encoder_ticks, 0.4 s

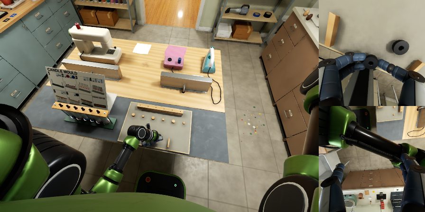R joints 29 79 128 20 115 -14, 234 -343 1587, 0 0 -100, 100 0 0, 126, tips 0 -75 146, 12 74 147, -12 74 147. L joints -13 -21 109 34 -67 117, 344 105 882, 0 1 -100, 38 -93 -1, 22, tips 0 19 129, 12 -20 130, -12 -19 131. Torso joints 779. Base. Head 10 59. Camera 100 11 1769, 51 9 -86, 18 -98 0
2373,2951,3502,2275,3356,1890,126,0,-75,146,12,74,147,-12,74,147,1905,1810,3286,2439,1286,3377,22,0,19,129,12,-20,130,-12,-19,131,779,0,0,2048,2167,2717

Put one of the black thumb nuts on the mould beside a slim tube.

2373,2951,3502,2275,3356,1891,126,0,-75,146,12,74,147,-12,74,147,2075,1816,3391,2443,1152,3378,7,0,13,126,12,-15,128,-12,-16,129,779,0,0,2048,2166,2717
